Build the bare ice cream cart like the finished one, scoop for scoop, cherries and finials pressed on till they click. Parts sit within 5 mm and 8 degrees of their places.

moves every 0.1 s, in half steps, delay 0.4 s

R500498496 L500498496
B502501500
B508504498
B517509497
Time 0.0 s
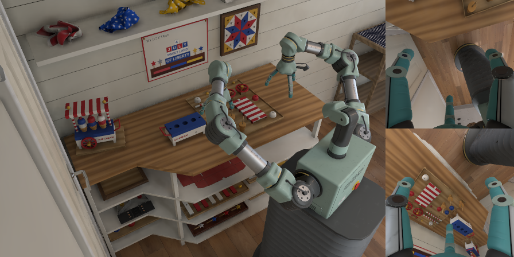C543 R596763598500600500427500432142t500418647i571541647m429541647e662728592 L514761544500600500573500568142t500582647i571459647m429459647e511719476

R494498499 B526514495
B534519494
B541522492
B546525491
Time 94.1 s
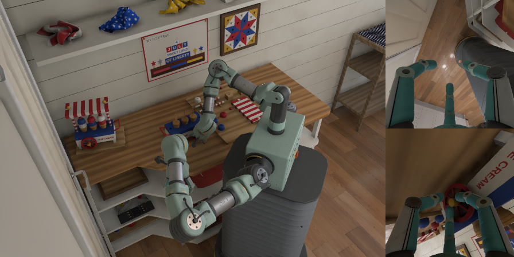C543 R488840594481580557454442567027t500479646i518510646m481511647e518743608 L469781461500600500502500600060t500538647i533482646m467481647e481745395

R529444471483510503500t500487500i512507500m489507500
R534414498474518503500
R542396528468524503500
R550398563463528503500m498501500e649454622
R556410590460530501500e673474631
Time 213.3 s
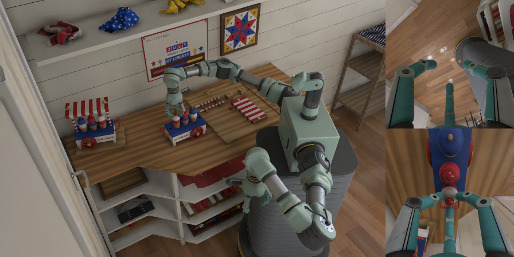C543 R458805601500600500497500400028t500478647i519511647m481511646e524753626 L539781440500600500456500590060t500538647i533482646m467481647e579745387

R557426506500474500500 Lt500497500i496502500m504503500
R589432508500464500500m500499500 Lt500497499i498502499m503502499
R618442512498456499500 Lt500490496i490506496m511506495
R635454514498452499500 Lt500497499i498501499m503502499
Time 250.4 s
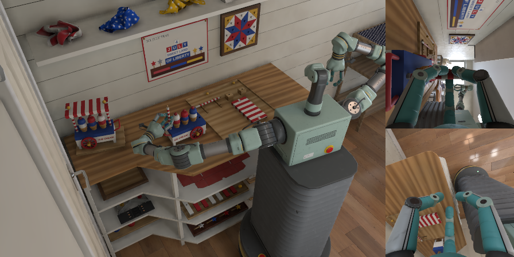C543 R666781627500600500469500405028t500478647i519511647m481511646e730746610 L448807596553497585455414525014t500514646i511495645m484490647e471787506

Lt500503501
Lt500502501i503498501
hold
hold
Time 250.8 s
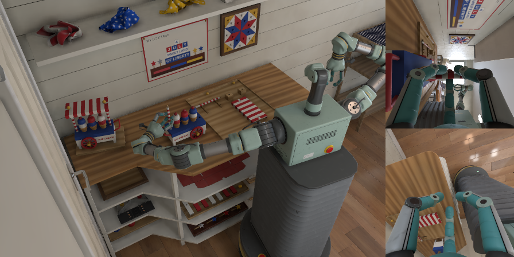C543 R666781627500600500469500405028t500478647i519511647m481511646e730746610 L448807596553497585455414525024t500519646i515492645m481488647e471787506

hold
hold
hold
hold
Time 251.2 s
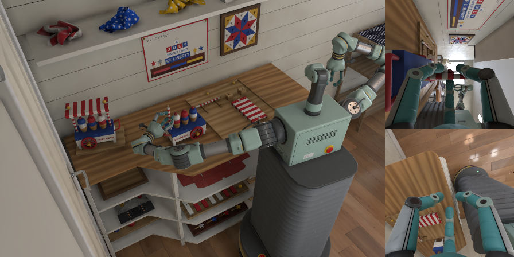C543 R666781627500600500469500405028t500478647i519511647m481511646e730746610 L448807596553497584455414525030t500523647i519489646m480488647e471787506

hold
hold
hold
hold
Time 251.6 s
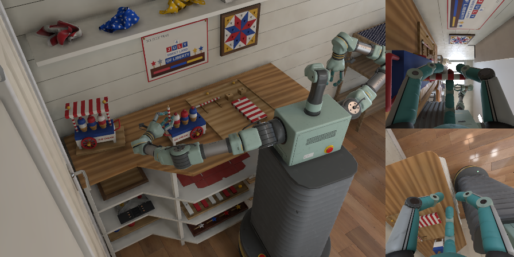C543 R666781627500600500469500405028t500478647i519511647m481511646e730746610 L448807596553497584455414525030t500523647i520489646m480488647e471787506

hold
hold
Rt500501500i499500500m501500500 L491498481
L481494465497500501500
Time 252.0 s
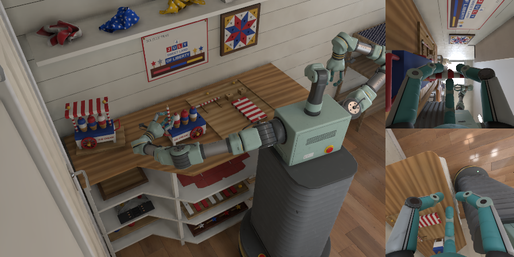C543 R666781627500600500469500405028t500478647i519511647m481511646e730746610 L448807596553497584455414525030t500523647i520489646m480488647e471787506

L477482454492500507500
L483460455484500517500
L505426456472500531500
L530400454459502545500
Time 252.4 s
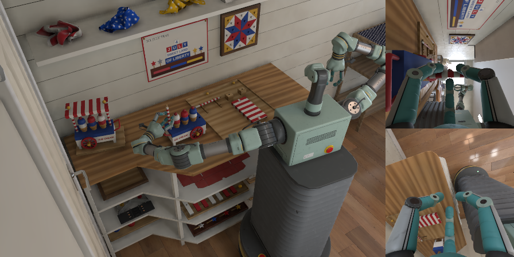C543 R666781627500600500469500405028t500478647i519511647m481511646e730746610 L448807596553497584455414525030t500523647i520489646m480488647e471787506

L564390452450504556500
L592396452443506562500
L615414456442508564500
L629430460440512563500
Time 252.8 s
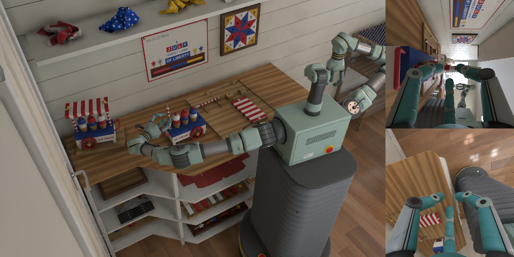C543 R666781627500600500469500405027t500479647i519511647m481511646e730746610 L445803590553506584461413531030t500523647i520489646m480488647e470782502

L638446464439514560500e525438461
L640458468440516558500
L623470473448514551500
L601480476456512543500e488494532
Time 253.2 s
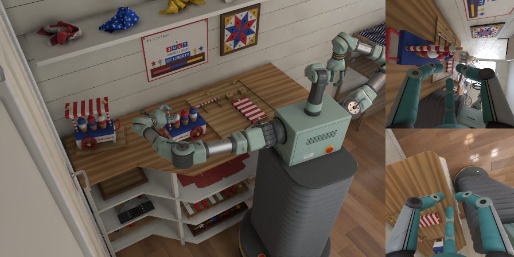C543 R666781627500600500469500405027t500479647i519511647m481511646e730746610 L456789582548544576488418555030t500523647i520489646m480488647e474762485

L584486479462510535500e487484538
L576488482466508531500e499446535
L585490482462510531500e520384538
L603490482455514535500
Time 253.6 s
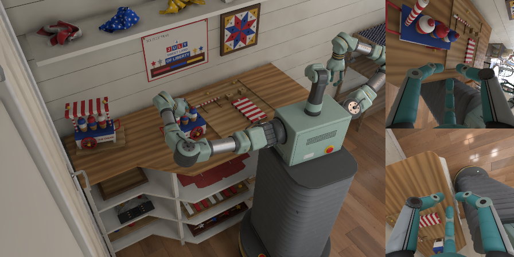C543 R666781627500600500469500405027t500479647i519511647m481511646e730746611 L476783577535577553516439578030t500523647i520489646m480488647e478753481

L613492484453518535500
L614496487452518533500
L596498487459516527500
L574500488467512520500
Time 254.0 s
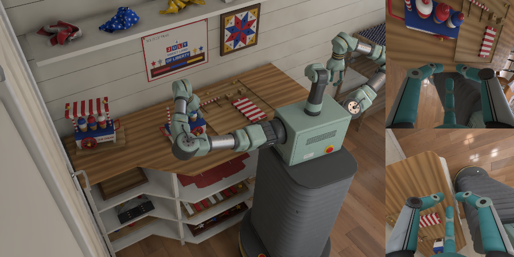C543 R666781627500600500469500405027t500479647i519511647m481511646e730746611 L488782574521591535529460587030t500523647i520489646m480488647e477747485

L547498489479508512500
hold
hold
hold
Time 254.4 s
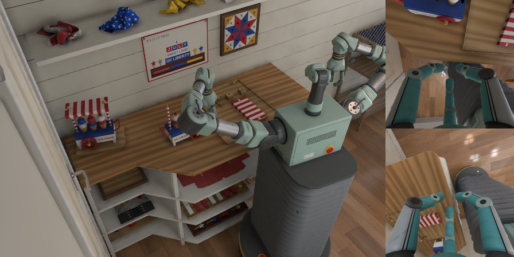C543 R667781627500600500469500405027t500479647i519511647m481511646e730746611 L504781571505599509541489590030t500523647i520489646m480488647e485721496

hold
hold
hold
hold
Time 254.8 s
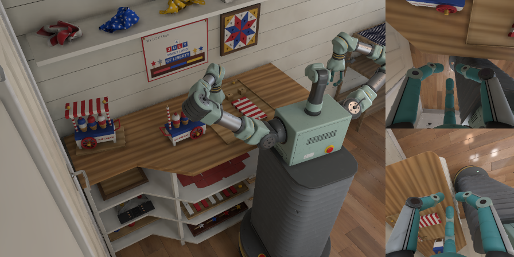C543 R667781627500600500469500405027t500479647i519511647m481511646e730746610 L510781569500600500545500589030t500523647i520489646m480488647e490713502

hold
L497500497
hold
hold
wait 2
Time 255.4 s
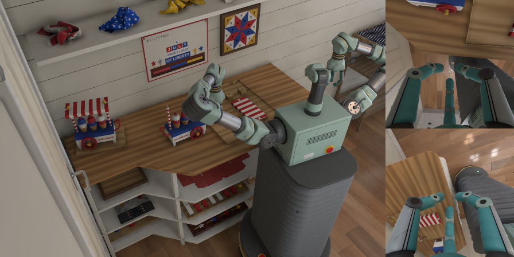C543 R667781627500600500469500405027t500479647i519511647m481511646e730746610 L510781569500600500545500589030t500523647i520489646m480488647e490713502

B500501499
B499510499
B496525500
B493541501
B492551501
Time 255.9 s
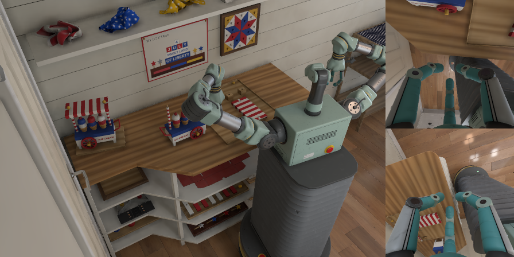C543 R667781627500600500469500405027t500479647i519511647m481511646e730746610 L509781569500600500545500589030t500523647i520489646m480488647e489713502

B492556500
B492554500
B493544500
B495529500
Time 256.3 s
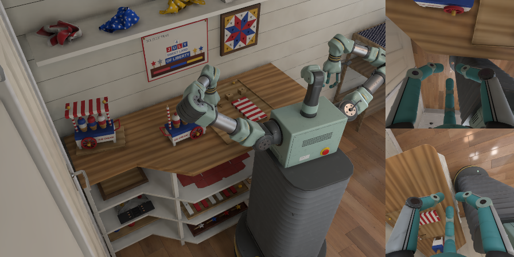C543 R658782622499600500469499405027t500479647i519511647m481511646e722746606 L500781564499600500545501589030t500523647i520489646m480488647e481714497

B498513501
B500502504
B501498511
B500499520
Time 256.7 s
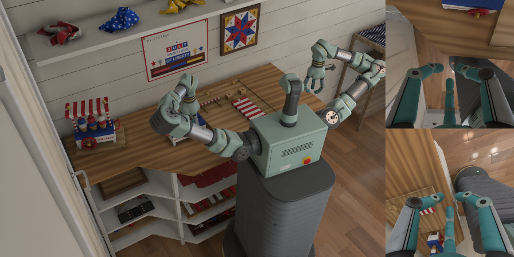C543 R636781611501600500469501405027t500479647i519511647m481511646e703746596 L479782553501600500545499589030t500523647i520489646m480488647e462713487

B500500530
B500501538
B500501546
B500501553
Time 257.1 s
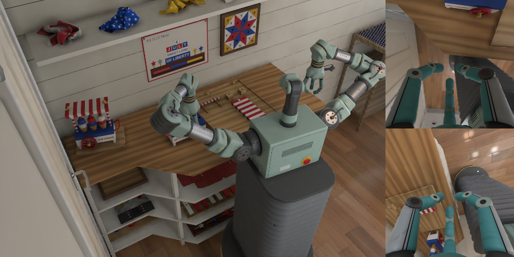C543 R636782613500600500471500404027t500479647i519511647m482511646e700747595 L480781552500600500543501590030t500523647i520489646m480488647e460713485

B500500560
B500499566
B500499571
B500500576
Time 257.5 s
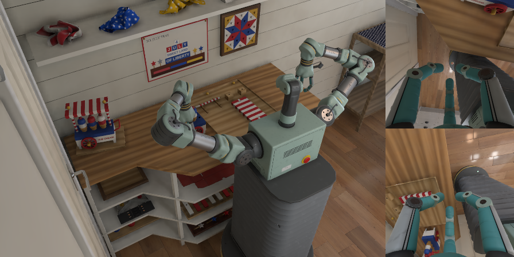C543 R622781617500600500482500402027t500479647i519511647m481511646e690746607 L474782538500600500532500595030t500523647i520489646m480488647e463714471

B500501580
B500500584
B500500586
B500500587
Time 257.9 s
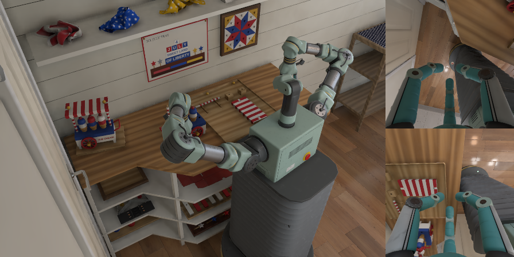C543 R602781623500600500501500400027t500479647i519511647m481511646e671746625 L472781517500600500514500599030t500523647i520489646m480488647e473713450

B500500587
B500500587
B500500586
B500500584
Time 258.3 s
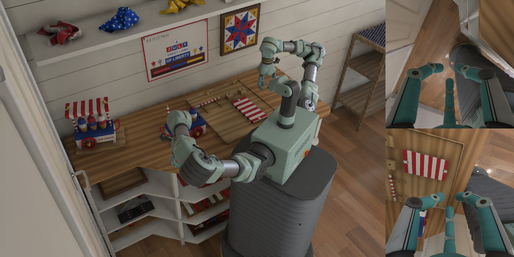C543 R574781623500600500525500403027t500479647i519511647m481511646e641746642 L473781490500600500490500599030t500523647i520489646m480488647e490714425

B500500581
B500500577
B500500572
B500500566
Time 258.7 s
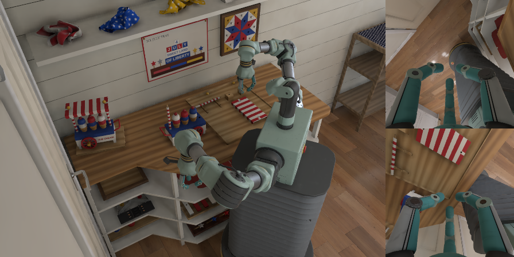C543 R547781617500600500548500412027t500479647i519511647m481511646e607746652 L482781463500600500465500594030t500523647i520489646m480488647e514714405

B500500560
B500500553
B500500546
B500500538
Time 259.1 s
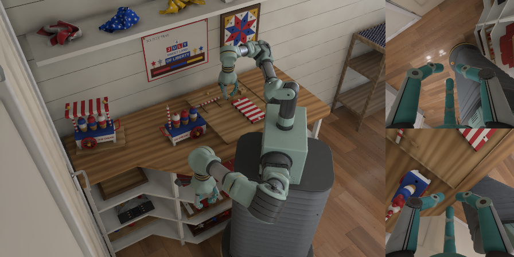C543 R525781607500600500566500425027t500479647i519511647m481511646e575746653 L494781442500600500446500584030t500523647i520489646m480488647e539714392

B500500529
B500500521
B500500512
hold
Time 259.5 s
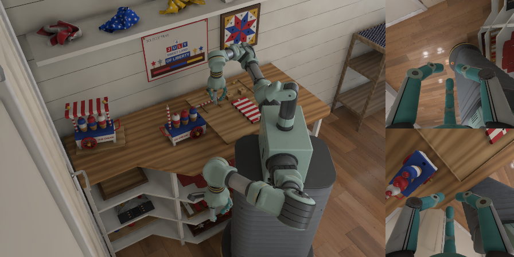C543 R512781597500600500576500435027t500479647i519511647m481511646e553746650 L505781429500600500434500575030t500523647i520489646m480488647e558714386

hold
hold
hold
hold
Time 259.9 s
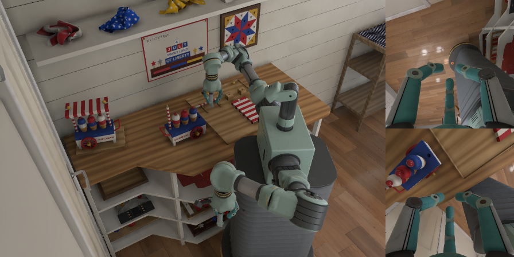C543 R507781593500600500580500440027t500479647i519511647m481511646e544746648 L510781425500600500430500572030t500523647i520489646m480488647e567714384

R483488512495512502500
R465482528490526502500
R441486556483548503500
R425498582480562504500
R422514603481570502500
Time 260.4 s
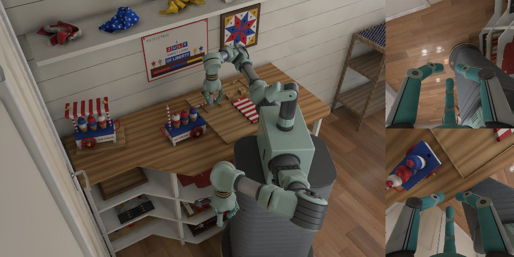C543 R507781593500600500580500440027t500479647i519511647m481511646e544746648 L510781425500600500430500572030t500523647i520489646m480488647e567713384

R428530617484572501500
R443542623488572501500
R458554628491568500500
R474560629496566500500
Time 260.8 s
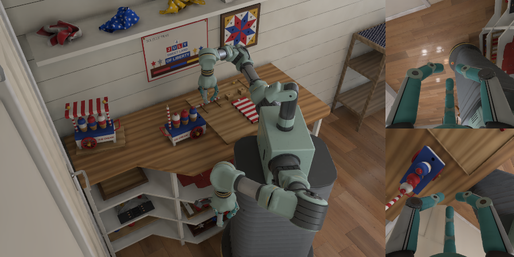C543 R500780599498600493567496426027t500479647i519511647m482511646e546749649 L510781425500600500430500572030t500523647i520489646m480488647e567713384

R487566628497562497500
R499570625500558496500
R512574622503554495500
R522576620505552494500
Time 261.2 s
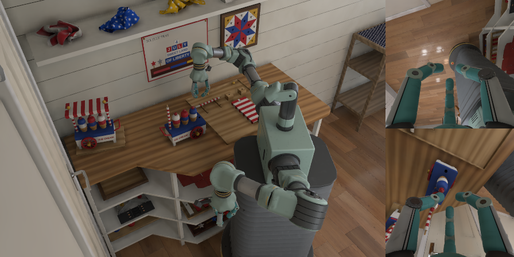C543 R489785617494599486535489407027t500479647i519511647m482511646e551756652 L510781426500600500430500572030t500523647i520489646m480488647e567713384

R532578616506550492500
R540580613508548493500
R547582608508546493500
R554584602508542493500
